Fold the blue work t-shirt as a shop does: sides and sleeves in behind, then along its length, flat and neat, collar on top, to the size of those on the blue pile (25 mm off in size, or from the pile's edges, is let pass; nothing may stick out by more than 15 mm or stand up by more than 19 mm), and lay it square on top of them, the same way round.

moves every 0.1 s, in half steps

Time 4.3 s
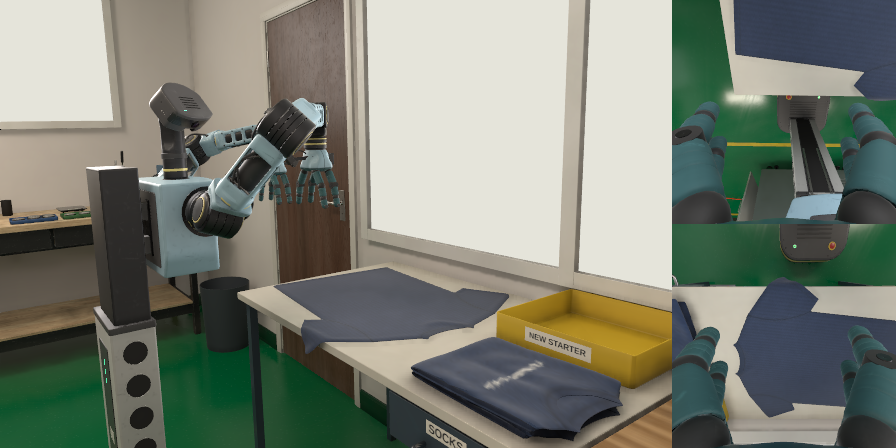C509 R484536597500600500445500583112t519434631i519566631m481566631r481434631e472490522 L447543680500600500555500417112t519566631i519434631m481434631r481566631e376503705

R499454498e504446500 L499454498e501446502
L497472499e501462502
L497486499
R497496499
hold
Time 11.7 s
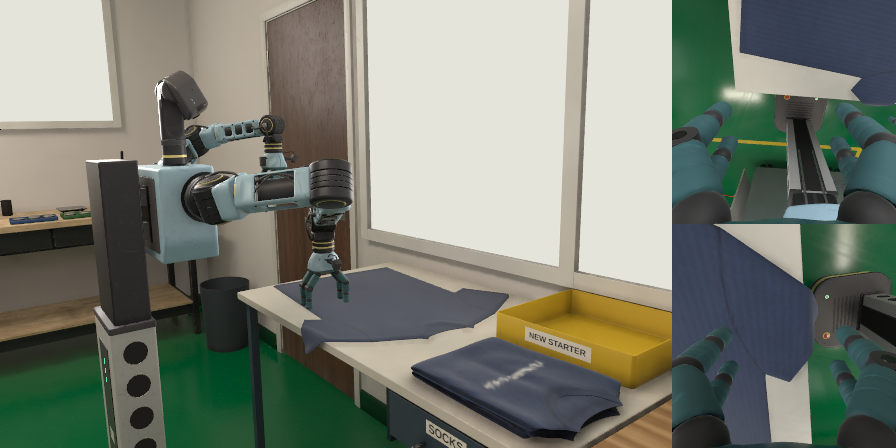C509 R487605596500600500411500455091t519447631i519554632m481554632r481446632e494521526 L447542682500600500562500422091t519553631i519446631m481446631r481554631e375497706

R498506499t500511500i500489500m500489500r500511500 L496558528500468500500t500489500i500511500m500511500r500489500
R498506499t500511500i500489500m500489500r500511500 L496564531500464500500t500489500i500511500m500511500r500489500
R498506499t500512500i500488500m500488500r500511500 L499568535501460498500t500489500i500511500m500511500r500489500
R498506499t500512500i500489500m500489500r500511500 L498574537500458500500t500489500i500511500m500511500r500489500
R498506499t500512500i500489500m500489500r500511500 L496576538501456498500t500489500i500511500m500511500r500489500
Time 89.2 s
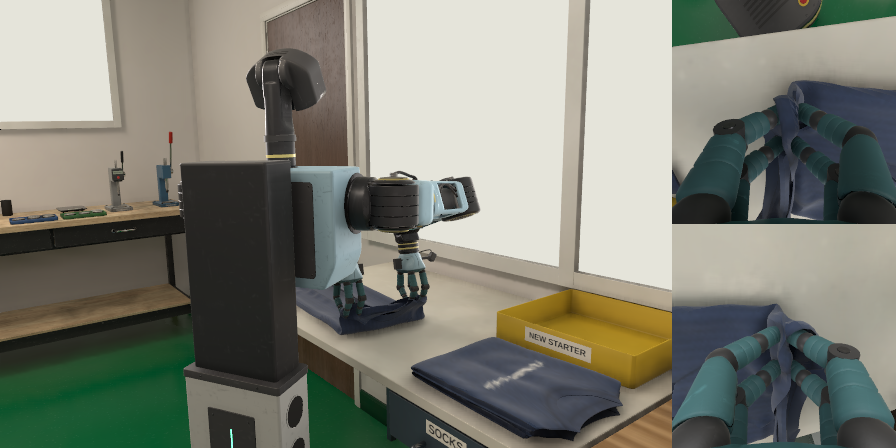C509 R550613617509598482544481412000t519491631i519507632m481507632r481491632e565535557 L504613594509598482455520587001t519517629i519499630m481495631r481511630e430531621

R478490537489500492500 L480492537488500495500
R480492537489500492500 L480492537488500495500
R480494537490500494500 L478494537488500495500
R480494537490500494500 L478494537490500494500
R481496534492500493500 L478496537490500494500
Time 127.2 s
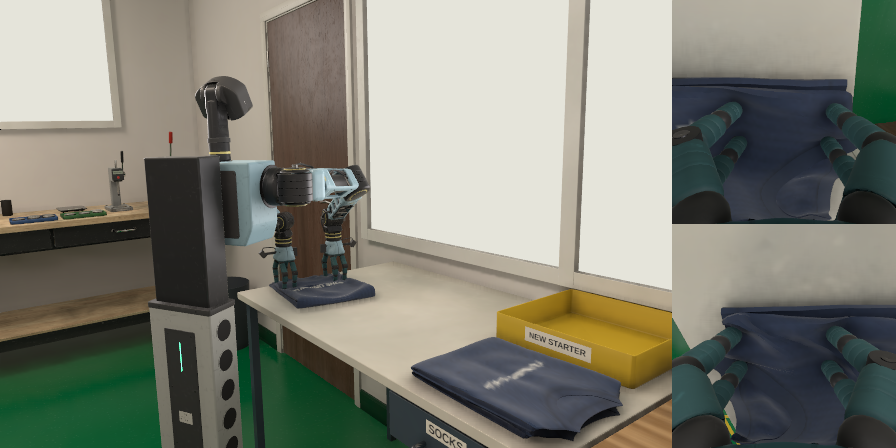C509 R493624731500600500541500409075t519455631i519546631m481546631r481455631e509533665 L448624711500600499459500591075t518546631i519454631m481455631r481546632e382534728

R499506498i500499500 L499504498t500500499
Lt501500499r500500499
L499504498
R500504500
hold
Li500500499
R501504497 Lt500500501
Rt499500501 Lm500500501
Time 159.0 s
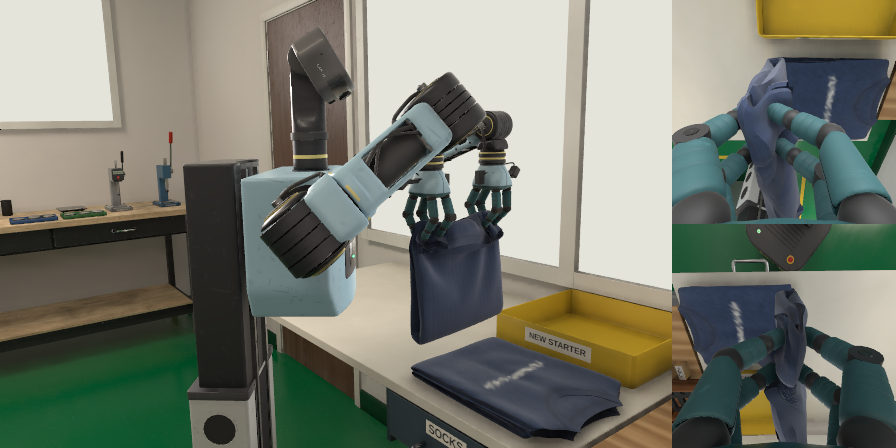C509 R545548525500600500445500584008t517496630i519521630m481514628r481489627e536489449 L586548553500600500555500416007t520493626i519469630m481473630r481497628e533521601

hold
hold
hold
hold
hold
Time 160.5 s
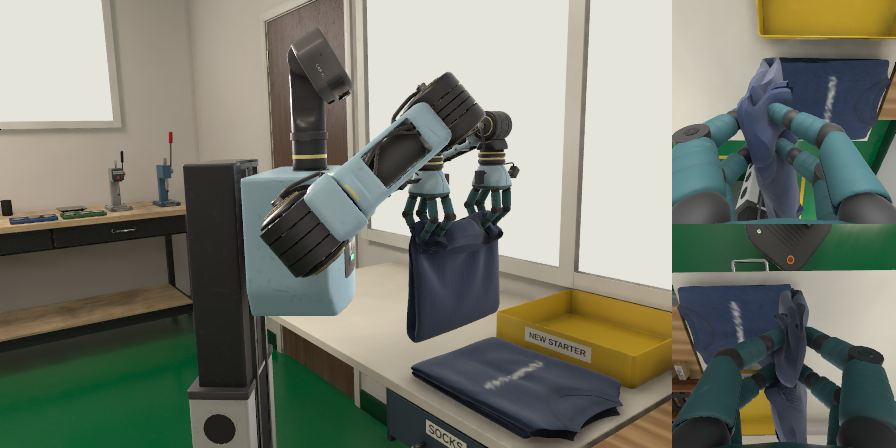C509 R545548525500600500445500584008t517496630i519521630m481514628r481489627e537489449 L586548553500600500555500416007t520493626i519469630m481473630r481497628e533521601

hold
hold
hold
hold
hold
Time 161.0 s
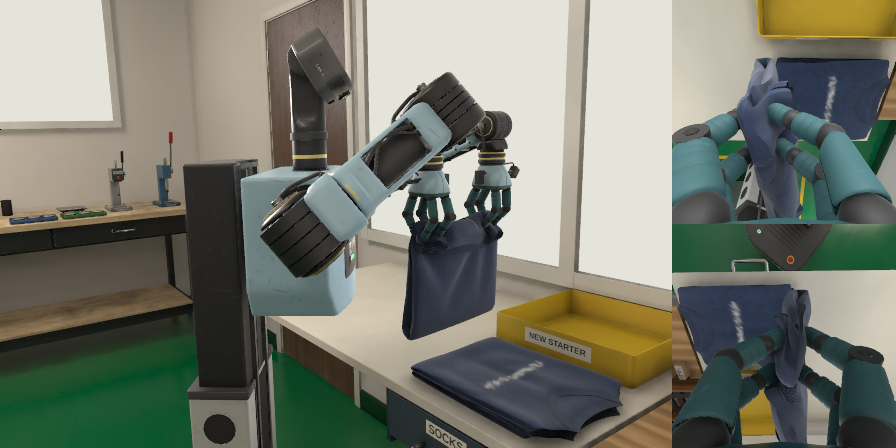C509 R545548525500600500445500584008t517496630i519521630m481514628r481489627e537489449 L586548553500600500555500416007t520493626i519469630m481473630r481497628e533521601

hold
hold
hold
hold
hold
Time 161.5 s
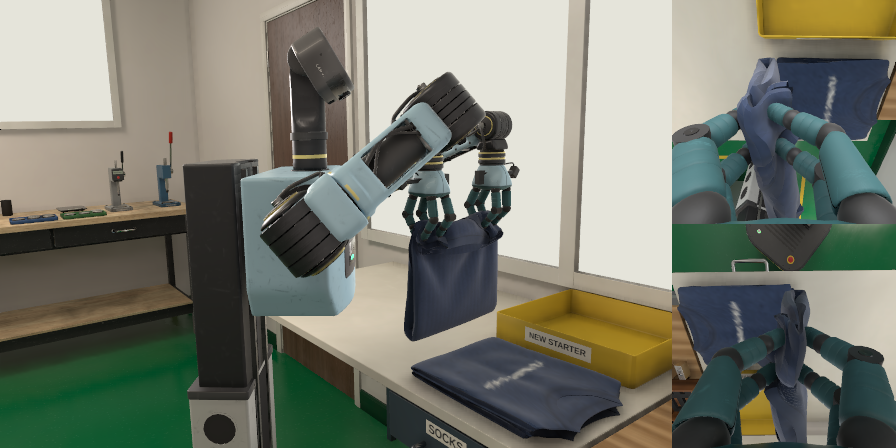C509 R545548525500600500445500584008t517496630i519521630m481514628r481489627e537489449 L586548553500600500555500416007t520493626i519469630m481473630r481497628e533521601

hold
hold
hold
hold
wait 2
R498508496 L499506494
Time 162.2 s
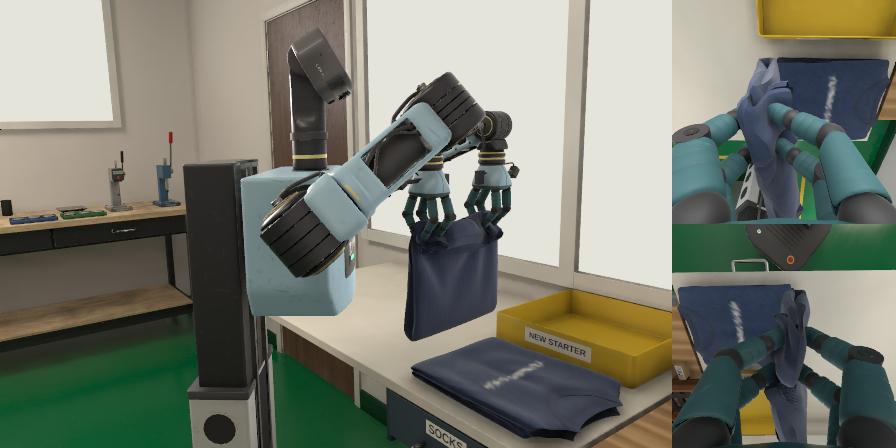C509 R545548525500600500445500584008t517496630i519521630m481514628r481489627e537489449 L586548553500600500555500416007t520493626i519469630m481473630r481497628e533521601

R500516496500500500500 L503516488502500500500
R501524494 L507524483
R503526492 L508526481
R505528488 L510526481
R505528486 L510526479
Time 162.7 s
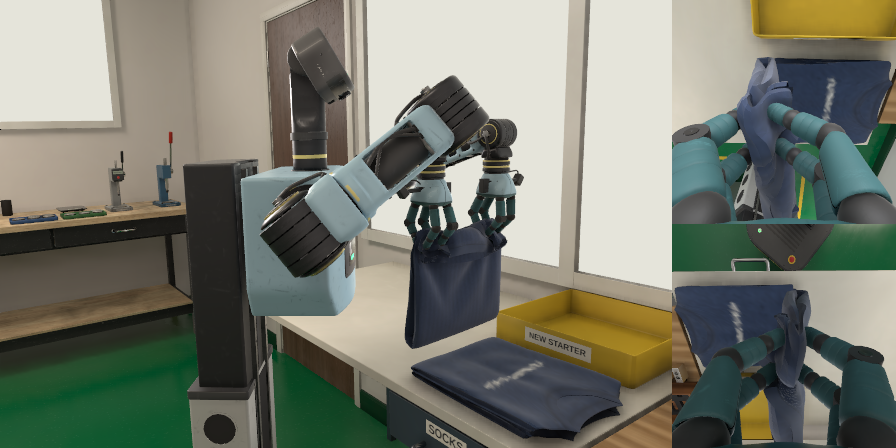C509 R546553524500600500445500583008t517496630i519521630m481514628r481489627e538491448 L588553550500600500555500417007t520493626i519469630m481473630r481497628e535522599

R505528486 L510526479
R507528485 L510526477
R507528483 L510526477
R508528481 L512528477
R510526479 L512528477
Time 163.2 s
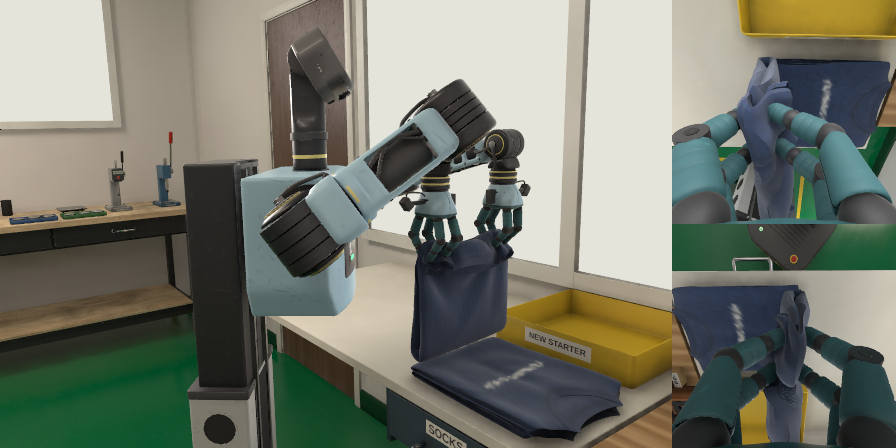C509 R548559521500600500445500583008t517496630i519521630m481514628r481489627e540492446 L591559546500600500555501417007t520493626i519469630m481473630r481497628e538524597

R512526475 L512526475
R514526473 L514526473
R515526471 L514526473
R515528469 L515528471
R517530468 L515528471
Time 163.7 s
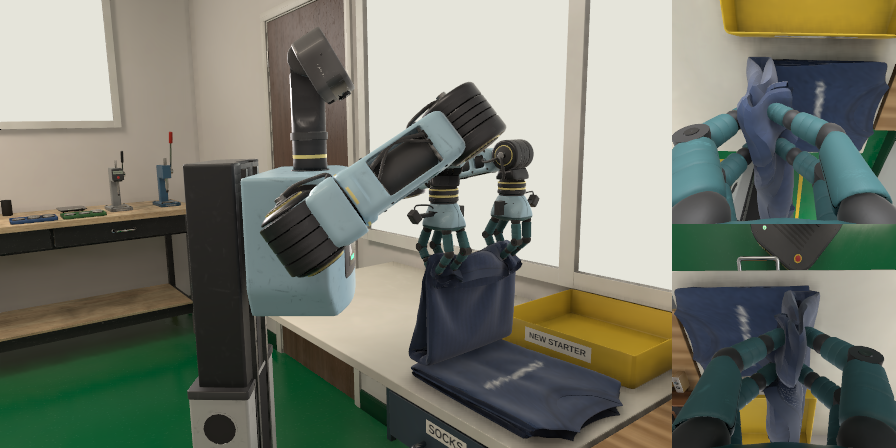C509 R552565516500600500445500583008t517496630i519521630m481514628r481489627e542494442 L594565541500600500555500417007t520493626i519469630m481473630r481497628e542526594

R517530466 L517530468
R519532464 L519532466
R521534462 L521534462
R523536460 L523534460
R523536460 L522536458
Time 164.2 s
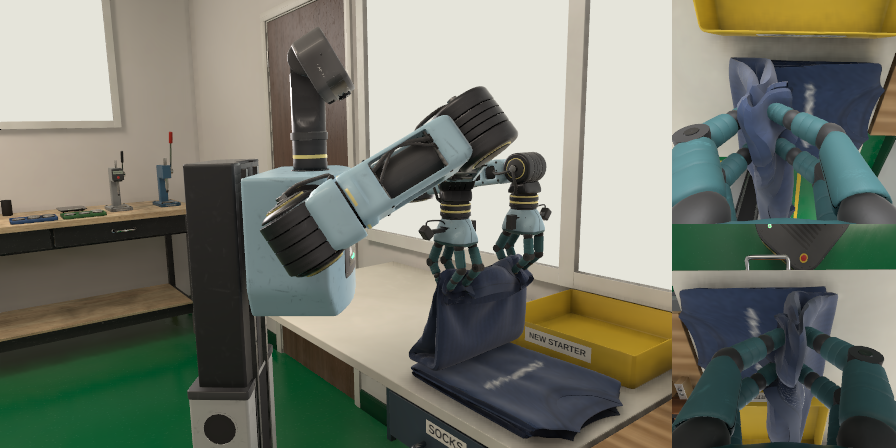C509 R556572509500600500445500583008t517496630i519521630m481514628r481489627e544496437 L599572534500600500555501417007t520493626i519469630m481473630r481497628e547528589

R524538458 L524538458
R522538458 L524538458
R524540458 L522538458
R522540458 L523540460
R522542458 L523542460
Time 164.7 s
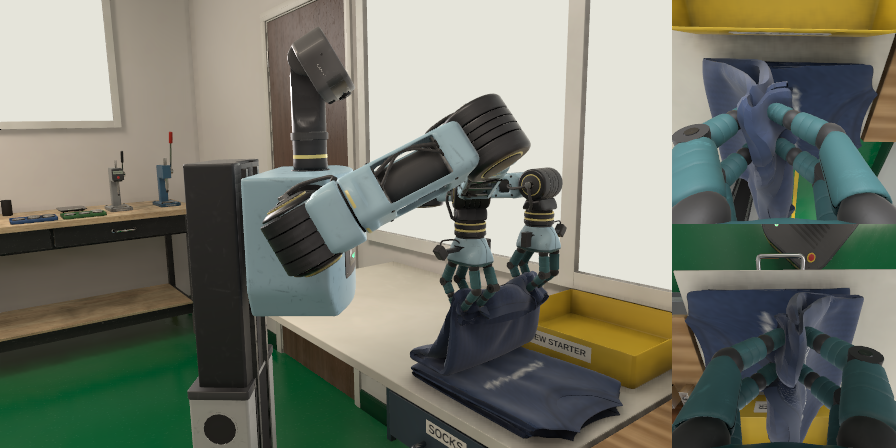C509 R562580501500600500445500583008t517496630i519521630m481514628r481489627e547499431 L604580526500600500555501417007t520493626i519469630m481473630r481497628e552530582

R524544458 L523544460
R522546458 L522544458
R523546460 L523544460
R523546460 L523546460
R521544462 L521546462
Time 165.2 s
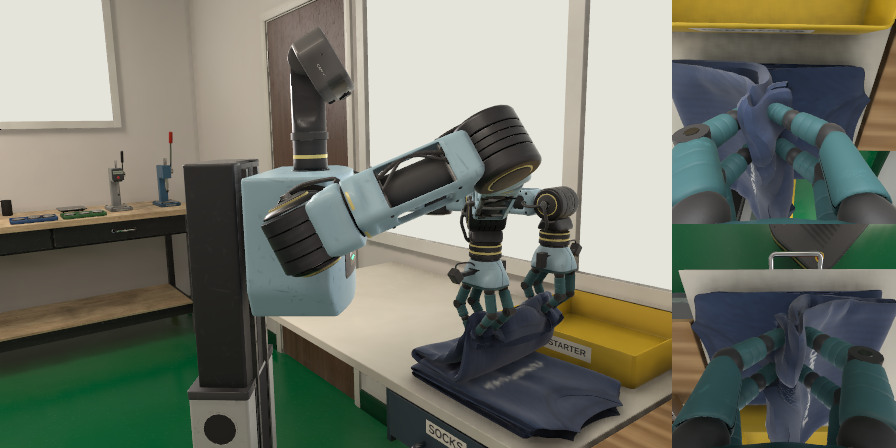C509 R567590493500600500445500583008t517496630i519521630m481514628r481489627e548503426 L609590518499600501555501417007t520493626i519469630m481473630r481497628e556534574

R519544464 L519544464
R517542466 L517542466
R517544468 L517542468
R517542470 L515540471
R516540473 L516540473
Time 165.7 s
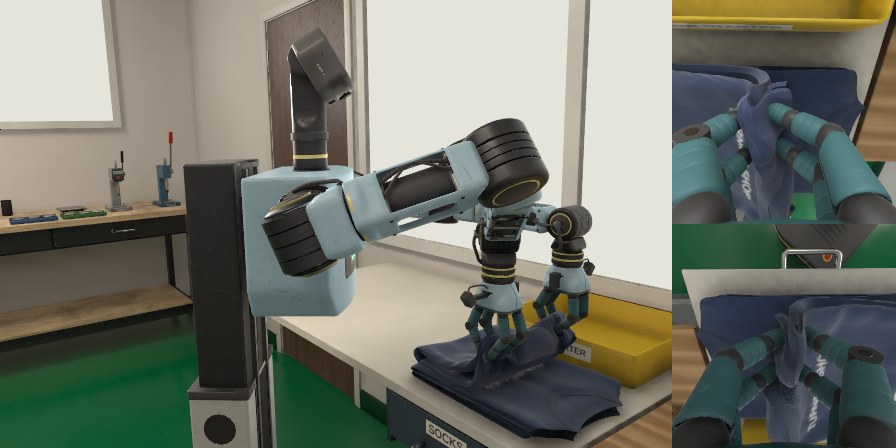C509 R571599487500600500445500583008t517496630i519521630m481514628r481489627e550507423 L613599512500600501555501417007t520493626i519469630m481473630r481497628e559538566

R514536475 L512538477
R510534477 L512534479
R508530481 L509528483
R507526485 L507526485
R505522488 L505522488
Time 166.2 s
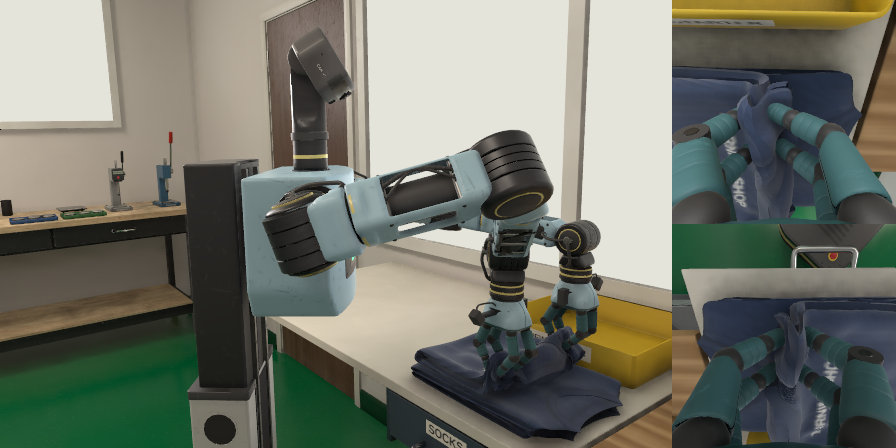C509 R573605483500600500445500583008t517496630i519521630m481514628r481489627e551511422 L616605508500600500555501417007t520493626i519469630m481473630r481497628e560541561

R503518490 L503518492
R501512494 L501510494
R500506496
hold
hold
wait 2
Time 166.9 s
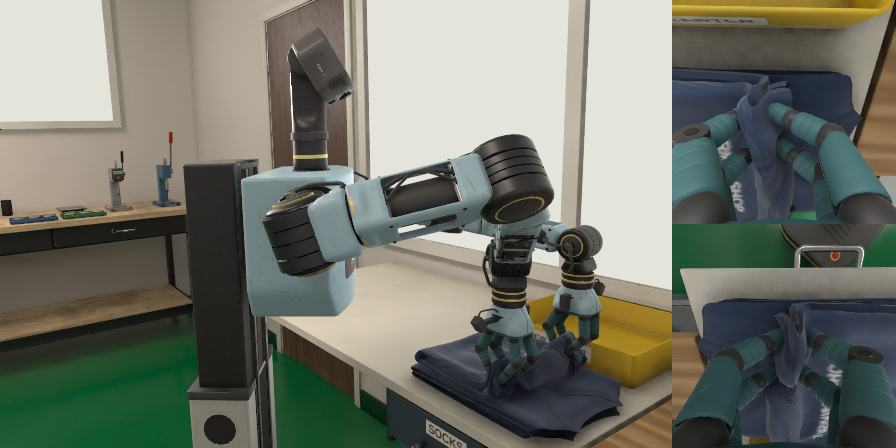C509 R574608482500600500445500583008t517496630i519521630m481514628r481489627e551512421 L616607507500600500555500417007t520493626i519469630m481473630r481497628e561542559

hold
R498500500
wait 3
L498500500
R500502498 L500504498
R502506498502500500500 L502508498
R504508498 L504510498
R506510495 L504512498
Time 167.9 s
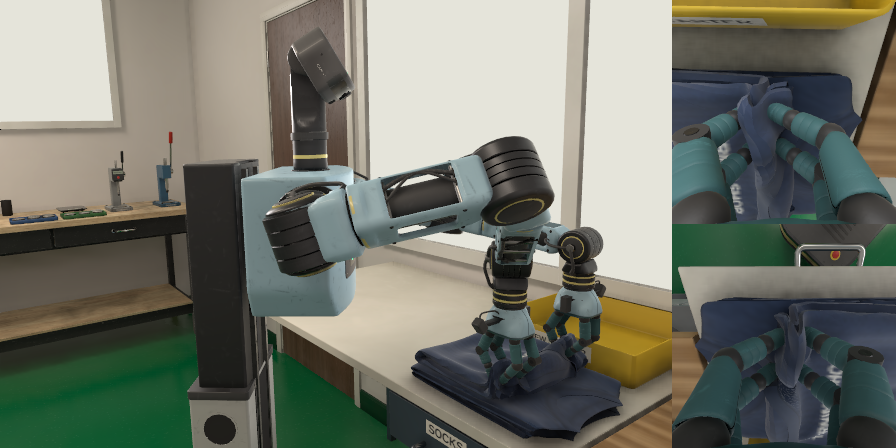C509 R574608482500600500444500583008t517496630i519521630m481514628r481489627e552513421 L617609507500600500555500417007t520493626i519469630m481473630r481497628e561542558

R504512496 L504512496
R504514496 L502512496
R502514496 L502512498
R502512498 L500512498
R500512498 L500512498
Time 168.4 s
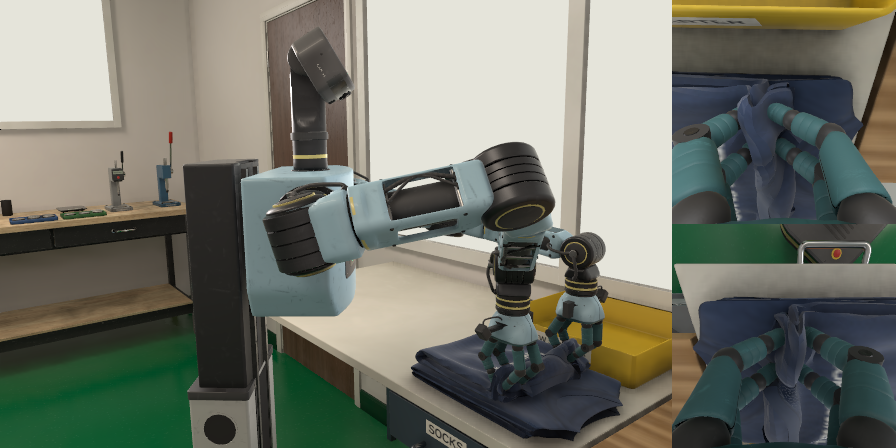C509 R575611482500600500444499583008t517496630i519521630m481514628r481489627e552515421 L618611506500600500555500417007t520493626i519469630m481473630r481497628e561544556

R500512498 L500512498
R498498500 L498498500
R498494498 L498494500
R498494500
hold
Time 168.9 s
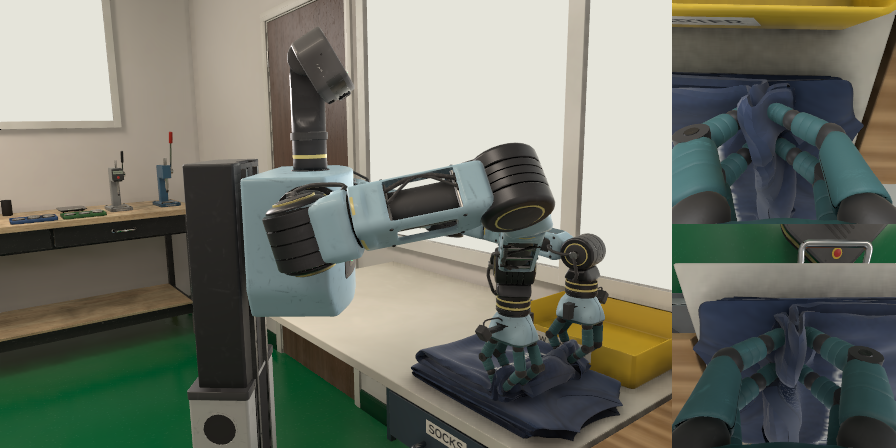C509 R576611482500600501444500583008t517496630i519521630m481514628r481489627e552515421 L618612506500600500555500417007t520493626i519469630m481473630r481497628e561544556

hold
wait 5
R498500498500500500500t502527482i500461477m500468480r500525485 L498500498500500500500t499483488i500540483m500540481r500471475
Rt501510493i500475489m500482492r500511495 Lt499500498i500527491m500527490r500488490
Rt501479502i500504500m500511502r500485504 Lt499531506i500502500m500500501r500523504
Rt501462501i500523501m500530503r500467504 Lt499548505i500486501m500482501r500543504
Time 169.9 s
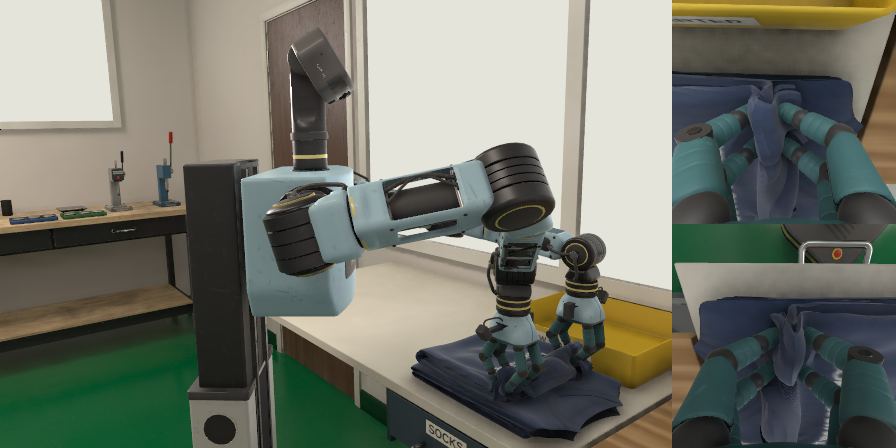C509 R576611482500600500444500583019t518486631i519521630m481518629r481482629e552515421 L618612506500600500556500417020t519509631i519473630m481474630r481507630e561544556

Rt501463501i500528501m500534502r500465503 Lt499544503i500480501m500477501r500549502
Rt501470498i500526500m500530500r500470500 Lt500531498i500480500m500477499r500542497
Rt500488498i500512499m500513499r500488499 L498498500t500512498i500491499m500490499r500518497
Rt500497500i500503500m500503500r500498500 Lm500498500r500504499
Rt500502500m500498500 Lt500499500r500497501
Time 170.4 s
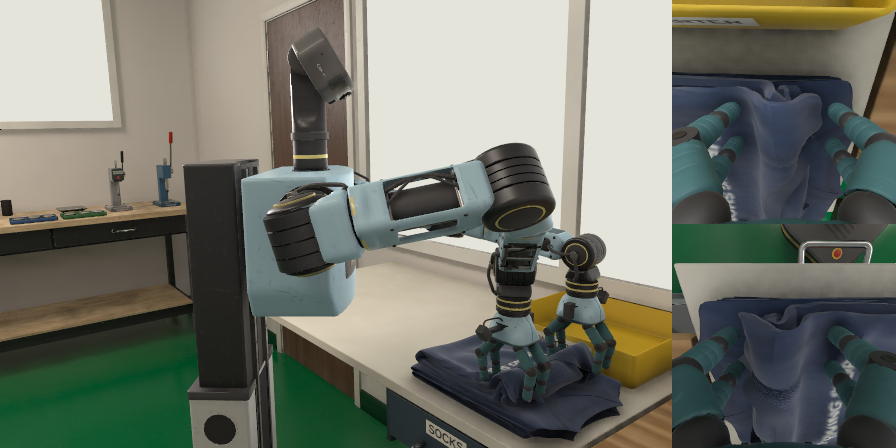C509 R576611482500600500444500583078t519453631i519547631m481548631r481452631e552515421 L618612506500600500555500417077t519547631i519453631m481453631r481549630e561544556

Ri500499500 Li500501500r500497501
Lm500501500
R500500496
R501500494
R501500494
R503500494
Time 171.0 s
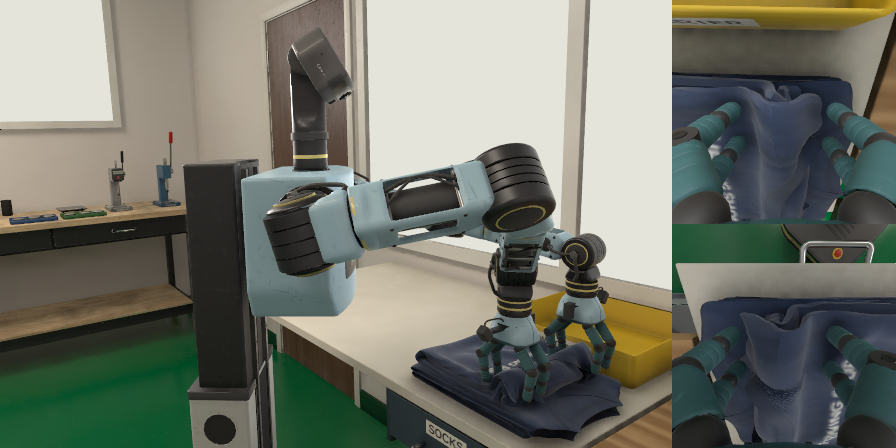C509 R576611481500600500444500583076t519454631i519546631m481546631r481454631e552515421 L618612506500600500555500417076t519546631i519454631m481454631r481547631e561544556

R501500494
R501500492
R501498492
R503498492
R503498492 L498498498
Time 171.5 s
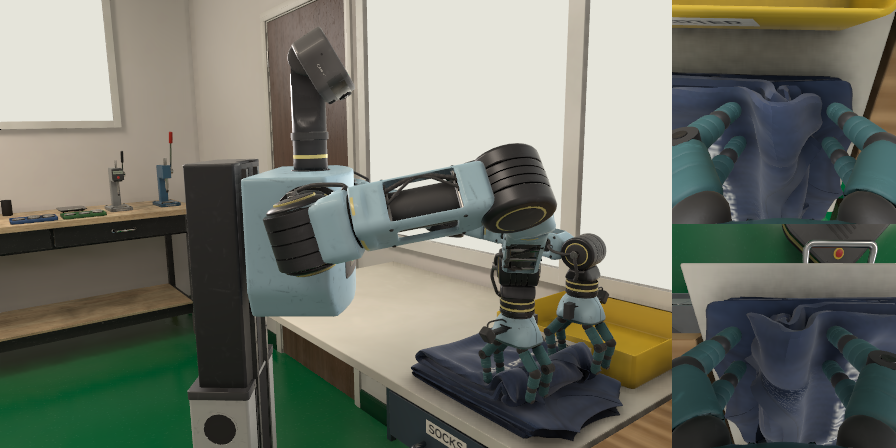C509 R577611480500600500444500583076t519454631i519546631m481546631r481454631e552515420 L618612506500600500555500417076t519546631i519454631m481454631r481547631e561544556

R503500492 L500498496
R501500492 L501498494
R501500492 L501498492
R501500494 L501498492
R503500494 L501500494
